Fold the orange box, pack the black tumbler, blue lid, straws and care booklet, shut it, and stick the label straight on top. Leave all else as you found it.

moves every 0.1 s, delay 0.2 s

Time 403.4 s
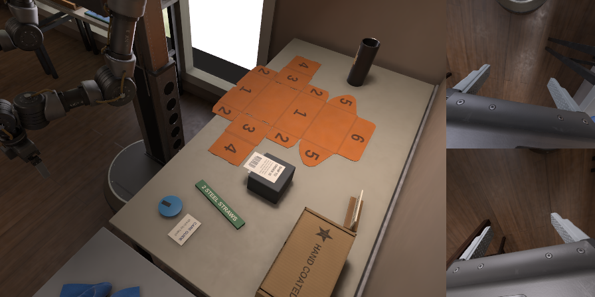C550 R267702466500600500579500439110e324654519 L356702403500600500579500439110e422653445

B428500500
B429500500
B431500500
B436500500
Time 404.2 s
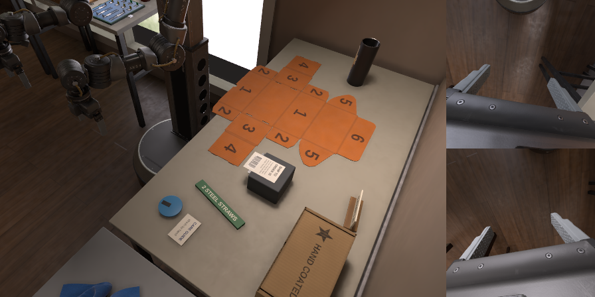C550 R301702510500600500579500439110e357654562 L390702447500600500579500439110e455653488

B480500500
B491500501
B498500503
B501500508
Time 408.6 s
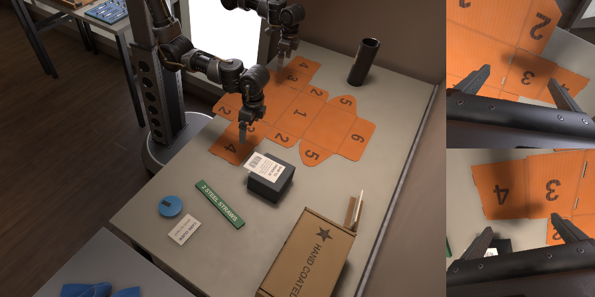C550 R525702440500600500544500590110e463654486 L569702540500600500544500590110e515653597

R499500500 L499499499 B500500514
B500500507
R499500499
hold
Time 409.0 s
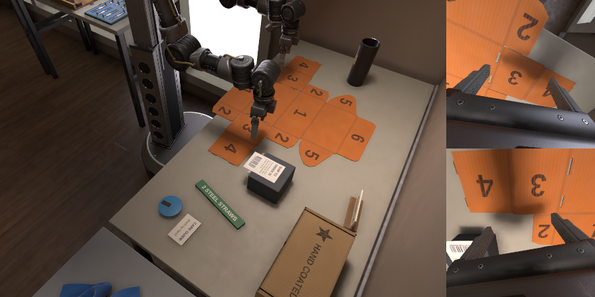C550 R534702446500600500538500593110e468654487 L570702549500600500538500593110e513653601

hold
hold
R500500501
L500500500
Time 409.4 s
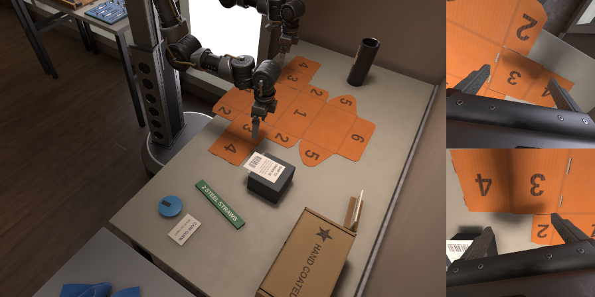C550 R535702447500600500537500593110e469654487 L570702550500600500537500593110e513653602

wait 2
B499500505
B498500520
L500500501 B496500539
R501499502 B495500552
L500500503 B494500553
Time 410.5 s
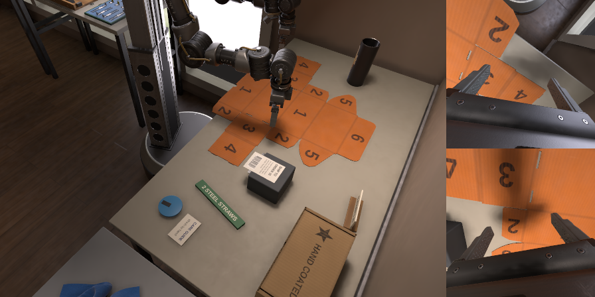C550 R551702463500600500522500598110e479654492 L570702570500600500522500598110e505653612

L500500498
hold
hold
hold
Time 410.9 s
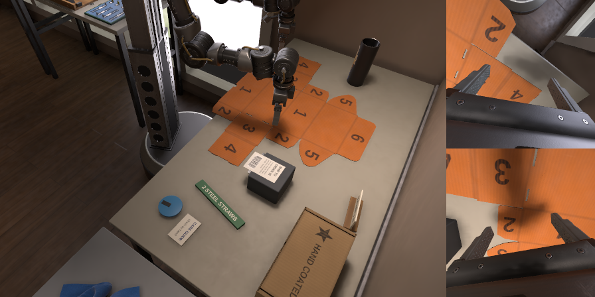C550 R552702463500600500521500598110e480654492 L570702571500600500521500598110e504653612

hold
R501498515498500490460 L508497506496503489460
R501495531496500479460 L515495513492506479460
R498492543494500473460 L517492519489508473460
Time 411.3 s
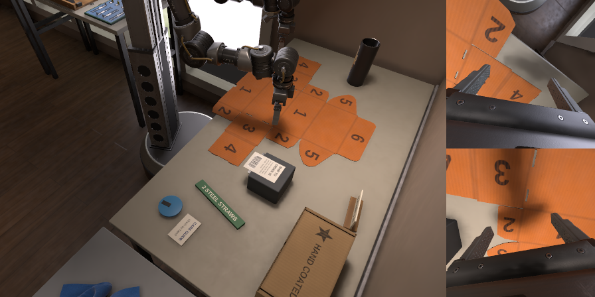C550 R552702464500600500521500598110e480654492 L569702571500600500521500598110e504653612

R498488543494500472460 L517490520489508472460
R500489541494500473460 L518490517489508472460
R502490539495500472460 L519491514489508472500
R501492539495499472460e452496463 L517491513489508472500
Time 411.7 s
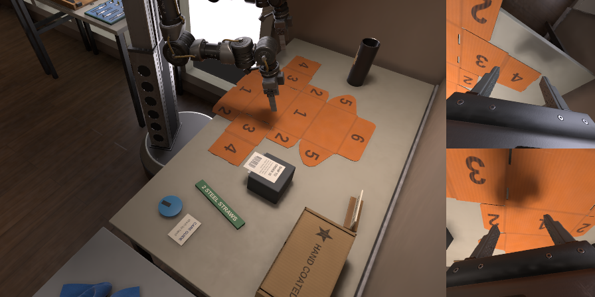C550 R552699478531595493521501598077e460658501 L576699577531594486531504595070e494657626

R498491539496499472460e463496482 L514490513489508472500
R493490535495500473466e466496503 L510490512489508473500
R489491530495501474500 L507491511489508473500
R482494521500502479500 L503493507492509474500
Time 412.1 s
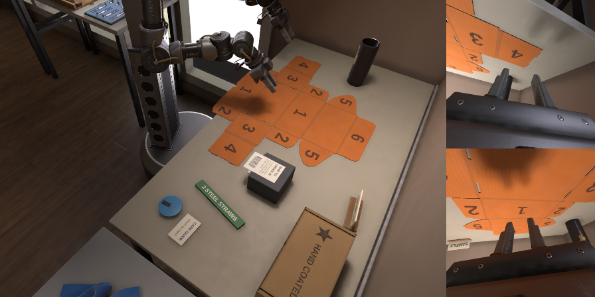C550 R553695491560579487520500598027e441657491 L582696582557576470541504591044e484658642

R473499514508503485500 L498495502496512475500
R463503503516505493500 L490496496502516477500
R456508494521505499500 L482499491508519479500
R452510488523505501500 L474503487512520480500
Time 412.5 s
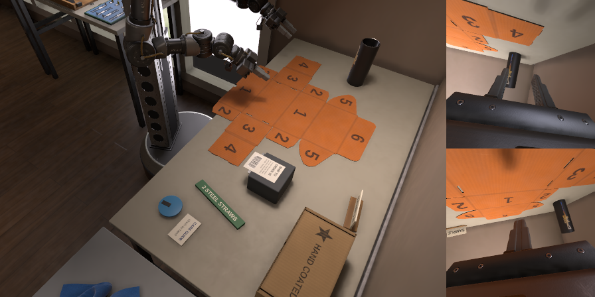C550 R545692503583554485523493597000e427655494 L584692585576544452555497583044e477656652

R451511484523505501500 L469506481513520481500
R451511482522505502500 L465507477513520481500
R453510482521505502500e469468456 L465507476512520481500
R452510482522505502500e472466458 L464508477512520481500
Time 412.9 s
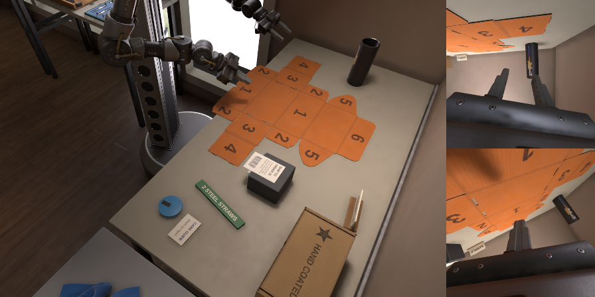C550 R527696500582557495530465589000e409647483 L575693581571531437570468564044e476654660

R452510483522505502500 L464508478513520481500
R452510483522505502500 L464508478513520481500
R452510483521505502500 L464508479513520481500
R452510483521505502500 L463509478513520482500
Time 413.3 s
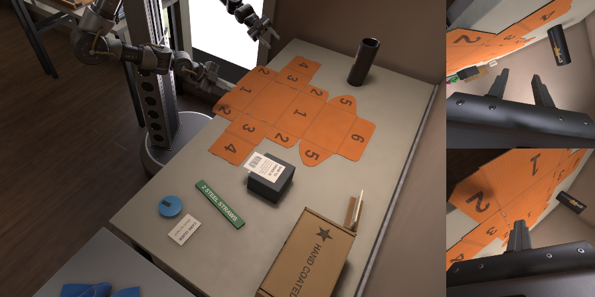C550 R507700493581558507536441572000e397633467 L560696571559525423572440536044e477652664

R452510482522505502500 L463509479513520481500
R453509482522505501500 L464509478513520481500
R453509482521505501500 L464509479513520481500
R452509483521505502500 L463510479513520482500
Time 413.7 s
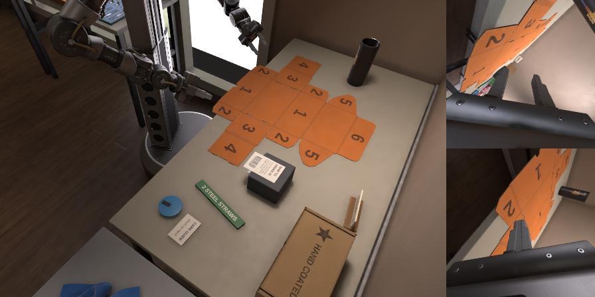C550 R488704486580557519542424549000e389620457 L546699563543526414559419505044e481651667

R455508484520505502500 L465509481512519483500
R471505490513503501500 L477506488508513489500
R489502496505501500500 L491502495
R500500500501500500500
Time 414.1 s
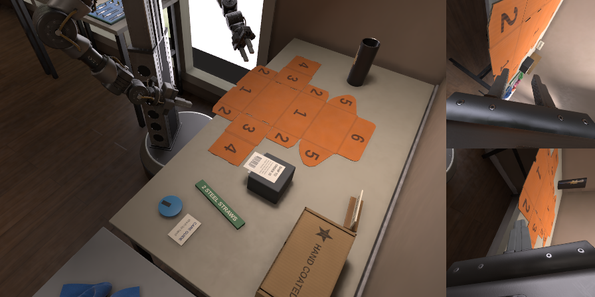C550 R469707479581551529546414522000e385612454 L531703555527533409534409477044e485651667

hold
hold
R500504501 L497511497495501495500
R500508501 L494522494490501490500
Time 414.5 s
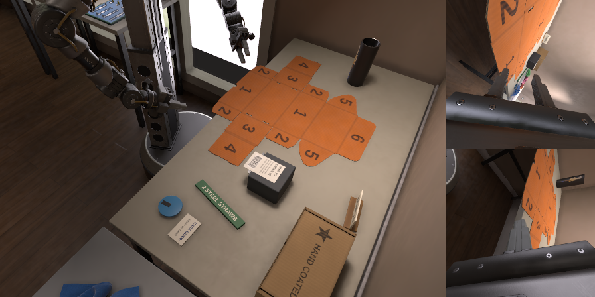C550 R466708478581550531547413517000e385612454 L529704553524534409529408473044e486651667

R501510501 L491529492487501487500
R501509501 L492528492487501487500
R501509501 L492527493488502487500
R501510501 L493525492489502488500
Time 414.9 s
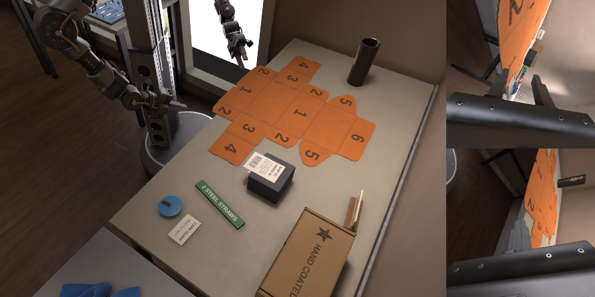C550 R466710479581550531547413517000e386614455 L527710552525524406520404481044e485654660

R500510501 L496519490492501491500
R500509501 L499512486495500495500
R500509501 L503506479498500497500
R500509501 L506502473
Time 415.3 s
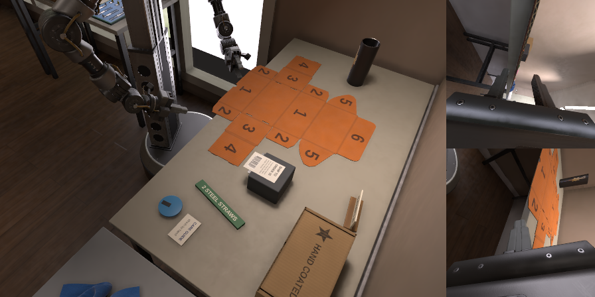C550 R466713479581550531547413517000e387617457 L524720549525504403503400497044e489657643

R501510501 L509500469
R501509501 L509500471
R500506501 L506500481
hold
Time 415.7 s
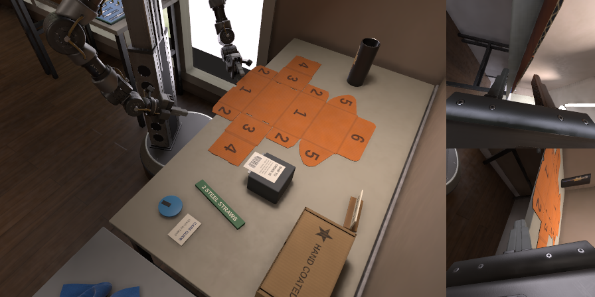C550 R466717479581550531547413517000e389620458 L525722540525499403499400500044e492658630

L499501500
L499500501500500500460
L500500501500500500460
L500500500500500500460
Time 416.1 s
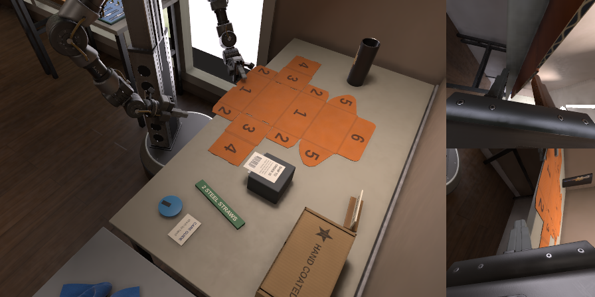C550 R467719480581550531547413517000e389621459 L527722533525500403499400500044e494657624

L500501500500500501466
hold
L500500501500500500500
R500501501 L498500501
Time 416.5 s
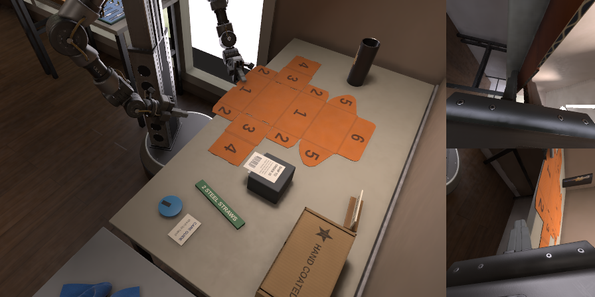C550 R467719480581550531547413517000e389621459 L527722533525500403500400500005e493657624

R502508503 L484500501
R504514506 L468500502
R507515508 L458500503
R508513509 L457500504
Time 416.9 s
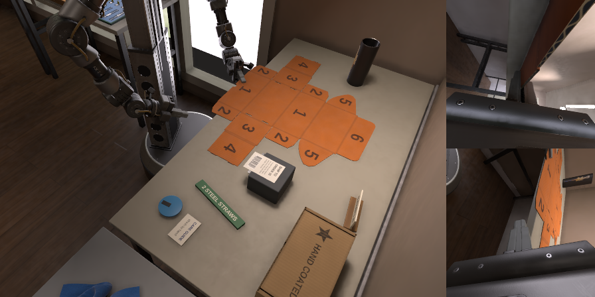C550 R467720480581550531547413517000e390622459 L527722533525500403500400500003e492658625

R512515513 L457500503
R516514516 L462500503
R514496515 L475499501
R510475513500499501500e491486491
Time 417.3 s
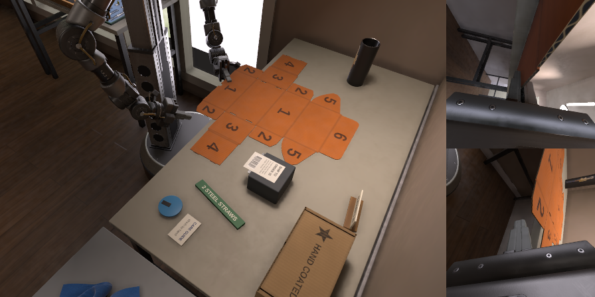C550 R470726484581550531547413517000e394628463 L509722535526500403500400500003e481659631

R507465513499497503500
R510465515498495504500 L499500499
R512471518497493505500
R514478520497493505500
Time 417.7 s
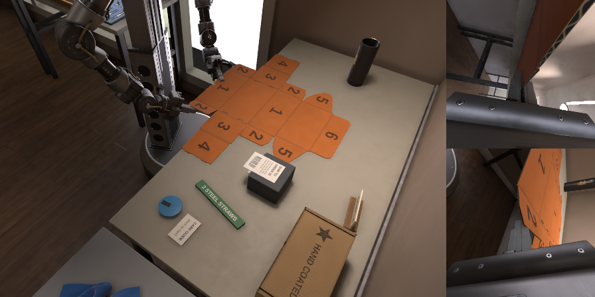C550 R474722488580551531547414518000e392625461 L503722536526500403500400500003e477659632

R515486521498493505500
R514494520498493505500
R514502520498494504500
R513509521498494504500
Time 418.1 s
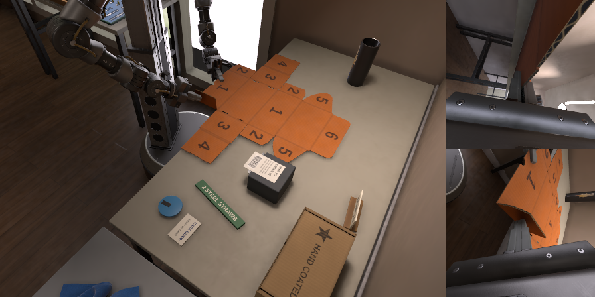C550 R480711497572559536552419527000e392621456 L502722535526499403500400501003e477659631

R514517521497494505500
R512522518497494505500
R508517512498496503500
R503504504
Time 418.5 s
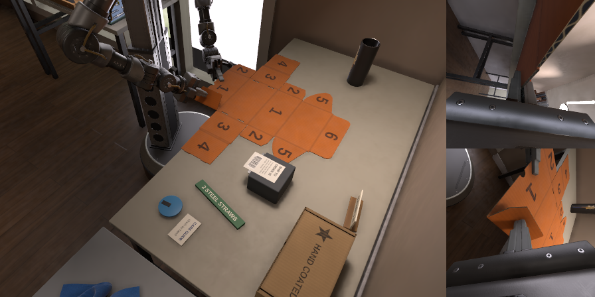C550 R485714505565564540555423534000e397627457 L502722536525500403500400500003e477659632

R499482494
R498463486500500500540
R502454480500500500540
R507456475501499501540e506469460
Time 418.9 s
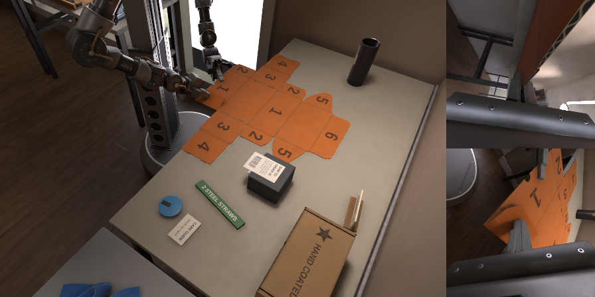C550 R487716507562567541556426537000e400629457 L502722535525500403500400500003e477659632

R517468468501495503540
R525480463502492505540
R531490459502491505540
R531495459502491506529
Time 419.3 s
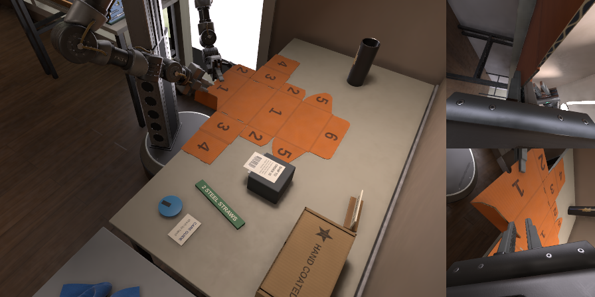C550 R488700499561567542556426537019e402617441 L502722535525500403500400500003e477659632

R531497460502491506500
R532497460502491506500
R531497461502491505500
R532497459501491505500
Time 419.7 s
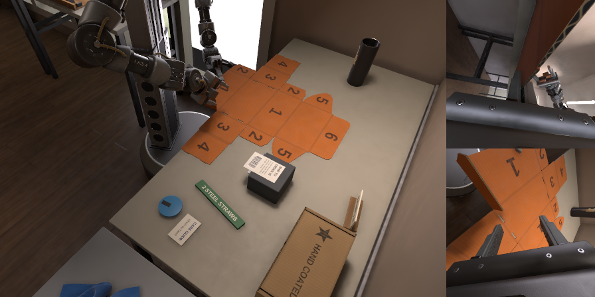C550 R502696481548571552557430543070e419612427 L502722535525500403500400500003e477659632

R531497459501491506500
R531497460501491506500
R532497460502491506500
R531497461502491506500
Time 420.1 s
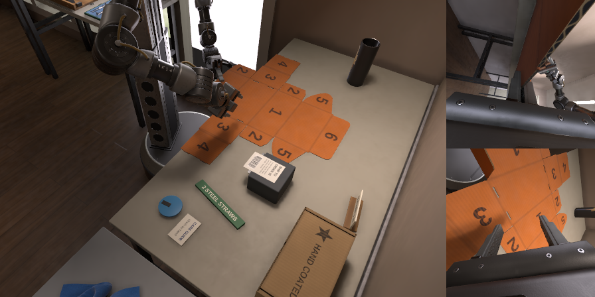C550 R514695464536572559556433549070e436611422 L502722535525500403500400500003e477659632

R531497462501492505500
R528497465501492505500
R520498476501494504500
R511498488
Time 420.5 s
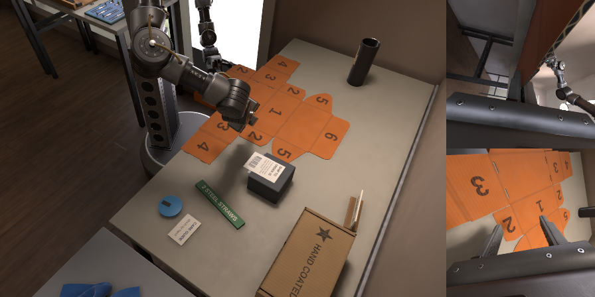C550 R526694448523573564555435553070e459612421 L502722535525500403500400500003e477659632

hold
R498500500
hold
L499497500
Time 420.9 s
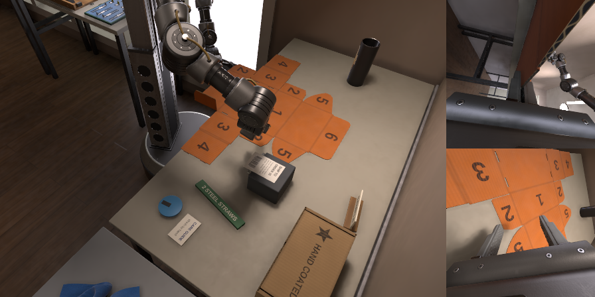C550 R532693442518573566554437555070e475611423 L503722535525500403500400500003e477659632

L498487502501500502500
R501501501e499496499 L495475504503500504500
R499505503 L493468507503500505500
R499509504 L492466507503500505500
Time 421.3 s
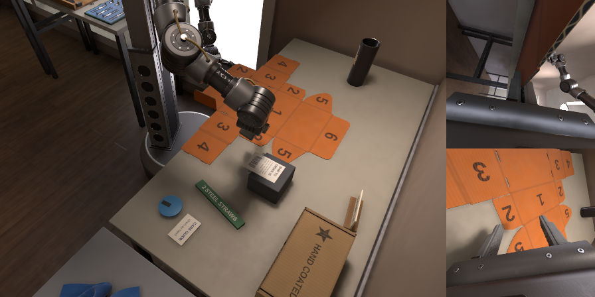C550 R531694441517573566554437555070e475611423 L502720535525501403501400499003e476659635

R499513504 L494467505502500505500
R500514503e502503503 L495468503502500505500e487493525
R500516504 L496469503502500505500e488493522
R500516506 L495469503503501505500e490493520
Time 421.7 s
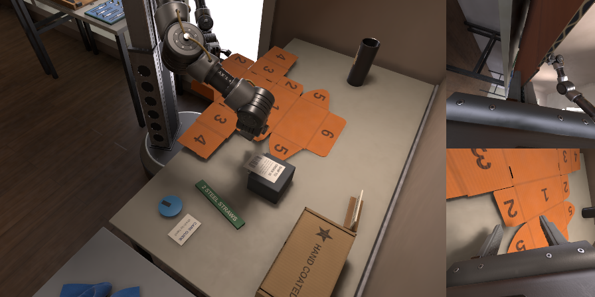C550 R531697443517573566554437555070e476611424 L499708538525509404509401493003e471656651

R501516508 L496472503502500504500e493494517
R501517509 L497478503501500503500e495495512
R502518510 L498487502
R502518509
